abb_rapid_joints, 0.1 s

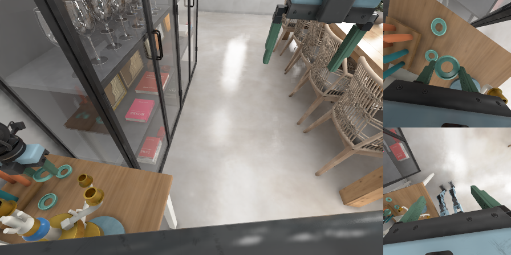R joints 138 46 -96 100 -64 104 -105, 430 -240 502, 0 -1 -100, -33 -94 1, 110. L joints 94 74 -98 104 -98 72 32, 419 442 163, 3 1 -100, 2 -100 -1, 57. Torso joints 487. Base. Camera 131 -6 667, 65 -5 -75, -8 -100 0
T_ROB_R: MoveAbsJ [138.1,45.7,-96.1,99.9,-64.0,103.9,-104.7], vmax, fine, tool0;
T_ROB_R: g_MoveTo 110.0;
T_ROB_L: MoveAbsJ [94.2,74.2,-97.7,103.5,-98.4,72.1,32.1], vmax, fine, tool0;
T_ROB_L: g_MoveTo 56.7;
Set_torso [487.1];
Set_base [0.0,0.0,0.0];

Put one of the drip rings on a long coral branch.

T_ROB_L: MoveAbsJ [95.9,75.3,-95.6,113.4,-100.7,74.7,40.8], vmax, fine, tool0;
T_ROB_L: g_MoveTo 50.7;
Set_base [0.2,-0.1,0.0];
